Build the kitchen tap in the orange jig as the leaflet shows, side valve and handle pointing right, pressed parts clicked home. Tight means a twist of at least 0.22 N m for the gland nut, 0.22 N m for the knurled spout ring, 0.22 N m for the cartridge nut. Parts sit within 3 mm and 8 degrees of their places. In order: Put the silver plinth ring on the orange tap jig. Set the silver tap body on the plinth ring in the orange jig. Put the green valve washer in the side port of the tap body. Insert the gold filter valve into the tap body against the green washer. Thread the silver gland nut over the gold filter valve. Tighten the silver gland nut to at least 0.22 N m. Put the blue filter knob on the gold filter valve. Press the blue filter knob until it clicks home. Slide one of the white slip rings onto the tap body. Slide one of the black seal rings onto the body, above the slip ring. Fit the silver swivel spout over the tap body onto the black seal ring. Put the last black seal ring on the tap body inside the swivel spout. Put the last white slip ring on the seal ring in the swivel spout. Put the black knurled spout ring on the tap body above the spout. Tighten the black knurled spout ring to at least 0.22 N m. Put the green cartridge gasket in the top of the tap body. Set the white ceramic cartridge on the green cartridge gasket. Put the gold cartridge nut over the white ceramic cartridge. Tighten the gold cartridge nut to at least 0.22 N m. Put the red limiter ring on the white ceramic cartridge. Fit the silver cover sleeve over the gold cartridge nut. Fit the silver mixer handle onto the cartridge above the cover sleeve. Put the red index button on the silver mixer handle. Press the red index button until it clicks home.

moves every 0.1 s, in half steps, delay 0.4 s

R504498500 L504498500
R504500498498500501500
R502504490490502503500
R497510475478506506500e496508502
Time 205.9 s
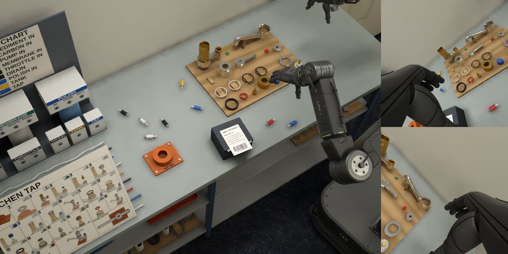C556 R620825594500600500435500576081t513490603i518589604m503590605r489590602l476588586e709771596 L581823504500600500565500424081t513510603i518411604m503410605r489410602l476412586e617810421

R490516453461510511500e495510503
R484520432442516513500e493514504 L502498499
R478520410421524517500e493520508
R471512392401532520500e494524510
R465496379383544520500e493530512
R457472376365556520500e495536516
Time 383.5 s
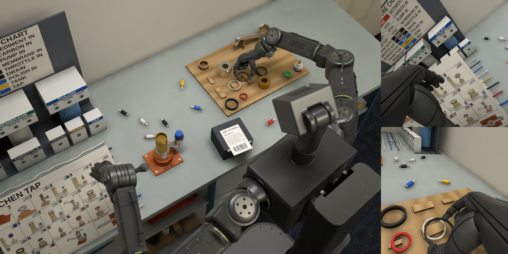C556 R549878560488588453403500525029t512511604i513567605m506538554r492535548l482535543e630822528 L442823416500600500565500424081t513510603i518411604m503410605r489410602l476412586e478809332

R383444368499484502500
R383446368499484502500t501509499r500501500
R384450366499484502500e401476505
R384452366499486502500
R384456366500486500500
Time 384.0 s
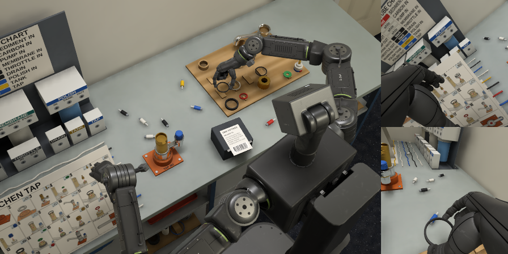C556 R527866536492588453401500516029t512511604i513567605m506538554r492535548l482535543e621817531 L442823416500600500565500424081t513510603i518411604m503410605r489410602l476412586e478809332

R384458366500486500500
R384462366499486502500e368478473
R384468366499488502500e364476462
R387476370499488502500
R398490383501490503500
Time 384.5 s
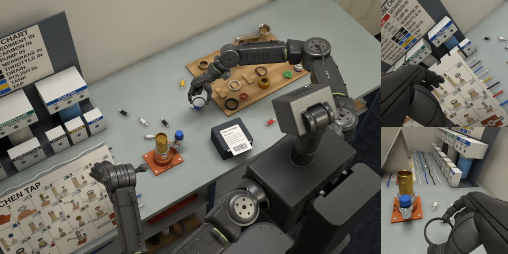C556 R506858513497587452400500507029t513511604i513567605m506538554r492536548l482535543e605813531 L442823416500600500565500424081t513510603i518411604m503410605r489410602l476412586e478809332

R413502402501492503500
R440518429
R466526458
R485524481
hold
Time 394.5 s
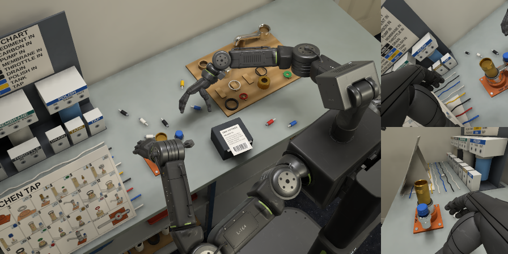C556 R511861511504573432400500495081t513490603i518589604m504589606r490590602l477585587e609825541 L479823438500600500565500424081t513510603i518411604m503410605r489410602l476412586e517809356

B498486500
R496500494500500500500
R496500494l499502499
hold
hold
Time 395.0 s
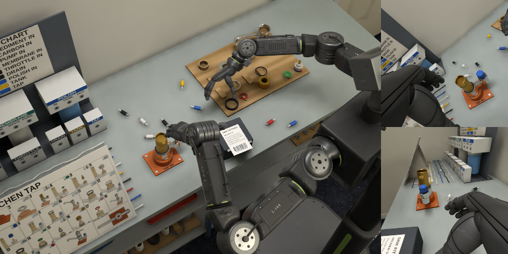C556 R530861523503573431400500495081t513490603i518589604m504589606r490590602l477586587e625825551 L498822450500600500565500424081t513510603i518411604m503410605r489410602l476412586e533809366

hold
hold
hold
hold
hold
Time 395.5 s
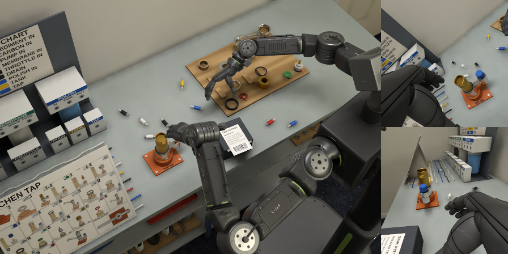C556 R529861522503573431400500495081t513490603i518589604m504589606r490590602l476588586e625825551 L497823450500600500565500424081t513510603i518411604m503410605r489410602l476412586e533809366

hold
hold
R504498502t500501501i500499501
R507492508502502501500t500509502i500491502m500495500r500495500l500497502
R514486521504506500500i500492501
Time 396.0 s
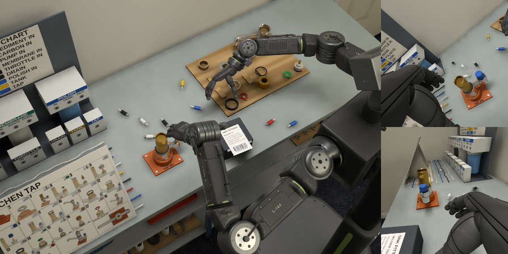C556 R529861522503573431400500495081t513490603i518589604m504589606r490590602l476588586e625825551 L497823450500600500565500424081t513510603i518411604m503410605r489410602l476412586e533809366

R527484548509510500500i500496500r500496500l500496502
R540486575512516499500i500502499m500496500r500496500l501496502
R555492607518524500500i500504498m500496500r500496500
R566498633523532498500i500504498m500496500r500496500e582470547
R574504648527540496500i500504498l500499501e589462546
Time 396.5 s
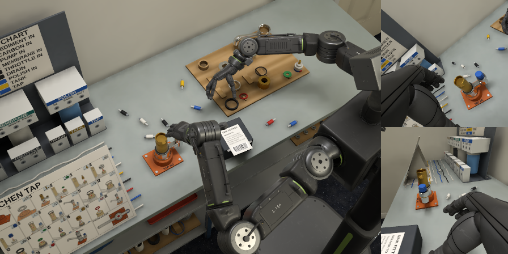C556 R530860524502574432400500497072t513498605i517579607m504585606r490585602l476585587e628824553 L497823450500600500565500424081t513510603i518411604m503410605r489410602l476412586e533809366

R580508656530544495500e592460540
R581510658532546494500t500502500i501507498e586458533
R581512661534548491500t500507501i500504499m500499500e572460526
R581514661533548488500t499500500i500503499e565460518
R580516660533550483500i500502499
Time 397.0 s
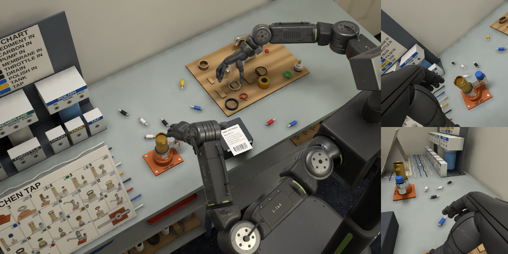C556 R540860547491582444401500516068t513499605i517579607m504580606r490580602l477581589e643818561 L497823450500600500565500424081t513510603i518411604m503410605r489410602l476412586e533809366

R579518662534550482500
R577522661532550481500
R577526661531550480500e503484504
R575528660527548478500e487488498
R573530659525546477500t500503501i500506499m500499500
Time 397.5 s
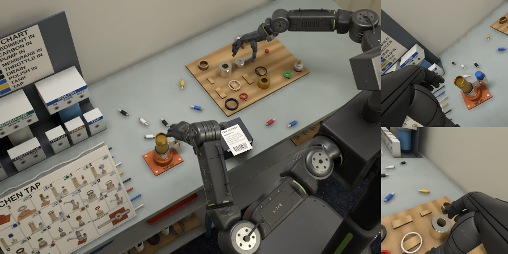C556 R555863580483593467412501547067t512500605i517580607m504579606r490580602l477580590e656811565 L497823450500600500565500424081t513510603i518411604m503410605r489410602l476412586e533809366

R572532654524544476500t501508501i500503500m500498500
R565540637520538479500
R555544616516530481500t500505500
R539544581512522486500t500493499i500504499m500502500
R524540549509514491500i500502499
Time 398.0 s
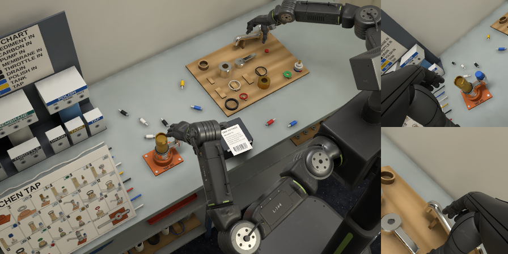C556 R570869612490599489431501573067t512501605i517582606m504579606r490580602l477580590e655809565 L497823450500600500565500424081t513510603i518411604m503410605r489410602l476412586e533808366

R512528524
R507516508504504497500i500499499
R504506502i500497500
Rt500503500i501500500m500499500
Rt500500499i500499500m500500499
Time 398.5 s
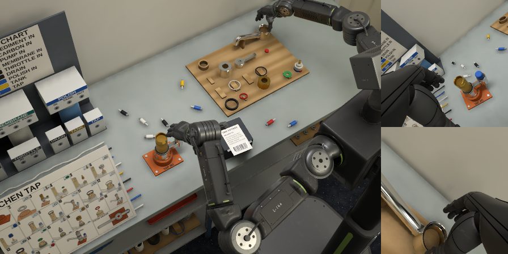C556 R579877631499600499445500583068t513500605i517583606m504579606r490580602l477580590e646816562 L497823450500600500565500424081t513510603i518411604m503410605r489410602l476412586e533808366

Rt500502500i500499500m500499500
Rt500498500m500501500
hold
hold
R502500496
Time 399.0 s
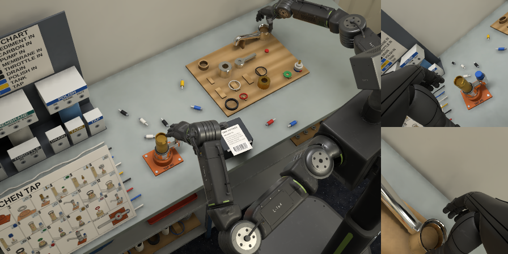C556 R579878632500600500446500584069t513499605i517580606m504580605r490580602l477580590e645816562 L497823450500600500565500424081t513510603i518411604m503410605r489410602l476412586e533808366

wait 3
R504506497 Le493508505
R505516498
R505526498
R505530498
R504530497
R504526497t500502500i500499500m500497500r500498500l500497501
R503520499t500504500i500497500m500495500r500496500l500495502
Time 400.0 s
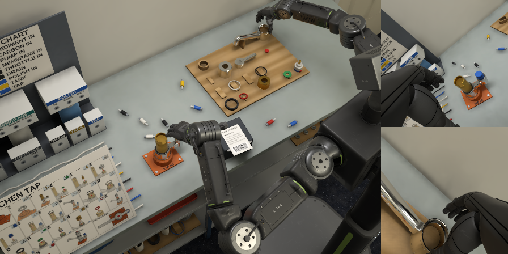C556 R579880632500600500446500584069t513499605i517580606m504580605r490580602l477580590e645818562 L497823450500600500565500424081t513510603i518411604m503410605r489410602l476412586e533809366

Rt500504500r500496500l500495501
Rt500504500i500497500m500495500r500496500l500495500
Rt500504500i500497500m500495500r500496500l500496500
Rt500504500i500497500m500495500r500496500l500495500
Rt500504500i500497500m500495500r500495500l500495500
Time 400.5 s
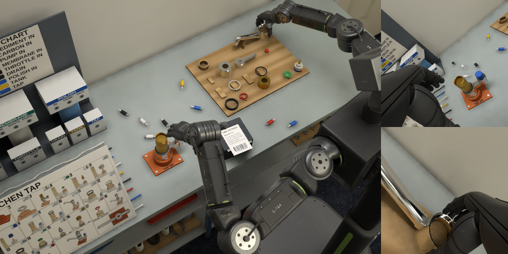C556 R579886632500600500446500584063t513501605i517578606m504576605r490577602l477575592e643821561 L497823450500600500565500424081t513510603i518411604m503410605r489410602l476412586e533809367

Rt500504500i500497500m500495500r500495500l500495500
Rt499499500i500497500m499500500r500495500l500496500
Ri500497500r500495500l500495500
Ri500497500r500495500l500495500
Ri500496500r500495500l500495500
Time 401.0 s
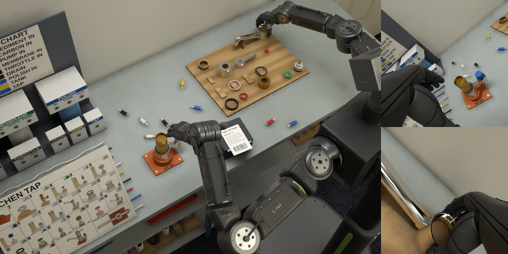C556 R579886632500600500446500584053t513506605i517574606m504570605r490571602l477567592e643822561 L497823450500600500565500424081t513510603i518411604m503410605r489410602l476412586e533809367

Rr500495500l500495500
Rt500506500m501498500r500501500l500507500
Rt502524497i500489499m501493499
Rt503539491i500481497m501489498
Rt504542487i500477495m500488497r500500499
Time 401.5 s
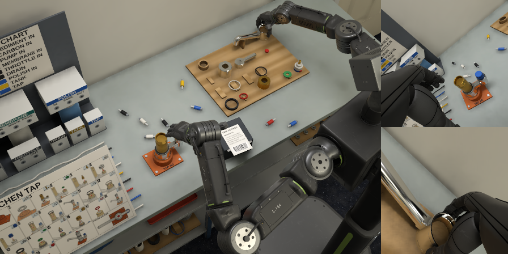C556 R579886632500600500446500584053t512505605i517569606m503571605r490563602l477559592e643822561 L497823450500600500565500424081t513510603i518411604m503410605r489410602l476412586e533809367

Rt504542485i499474493m500484496r500494499l500499500
Rt504542485i499473493m500483496l500496500
R504498497
hold
hold
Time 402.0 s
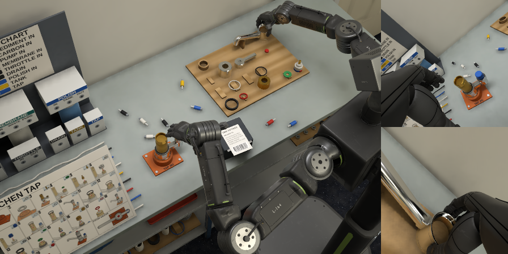C556 R579886632500600500446500584047t513510605i518569606m503570605r490565602l477567592e643822561 L497823450500600500565500424081t513510603i518411604m503410605r489410602l476412586e533809367

hold
R504496497495500506500
R505492498490500515500
R504488500485500520500
R506484501485500521500
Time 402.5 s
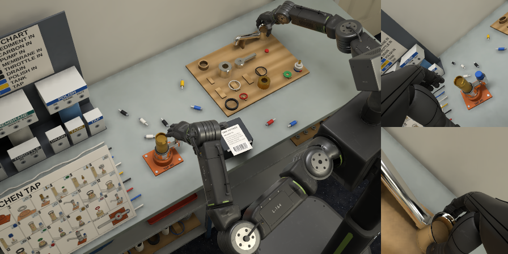C556 R579886632500600500446500584047t514509605i518568606m503569605r489563602l477563592e643822561 L497823450500600500565500424081t513510603i518411604m503410605r489410602l476412586e533809367

R506476501489500517500t502543485r501495499
R505472498
R504476497497500505500
R502482496
hold
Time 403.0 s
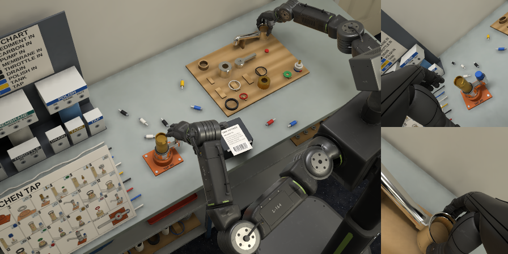C556 R579884632490599492446501584047t514509605i518568606m503569605r489562602l477563592e645823561 L497823450500600500565500424081t513510603i518411604m503410605r489410602l476412586e533809366

hold
hold
hold
R504484497499500502500
R504472497
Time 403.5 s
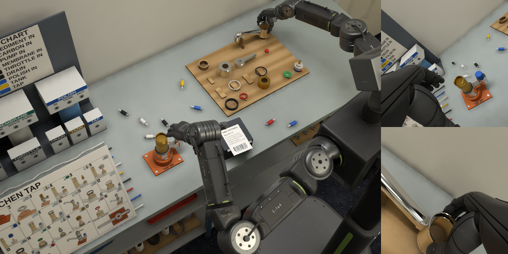C556 R579882632488599491446501584047t513509605i518568606m503569605r490562602l477563592e646821562 L497823450500600500565500424081t513510603i518411604m503410605r489410602l476412586e533809366

R504458497
R504450497
R502446496
R504448497
R504462497t501543485
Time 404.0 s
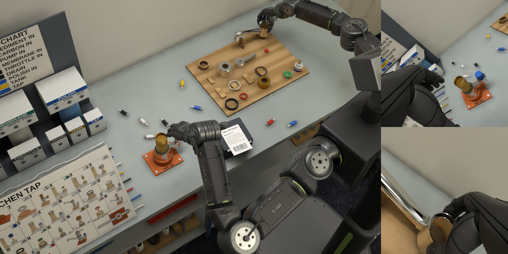C556 R579879632487599491446501584047t513509605i518568606m503569605r490562602l477563592e648820563 L497823450500600500565500424081t513510603i518411604m503410605r489410602l476412586e533809366

hold
hold
hold
hold
hold
